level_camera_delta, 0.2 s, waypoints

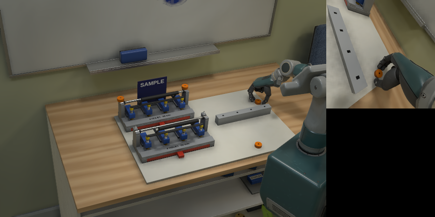R 473 1171 1647, 0 100 0, -86 0 51, 35, tips 15 22 124, 24 71 125, 6 71 125, -10 40 66, -22 39 60. Camera 1197, 3 60 80, 100 -4 0

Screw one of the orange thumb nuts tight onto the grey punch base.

R500500500500500500491t500504500i500495500m501495500r500500500l500500500
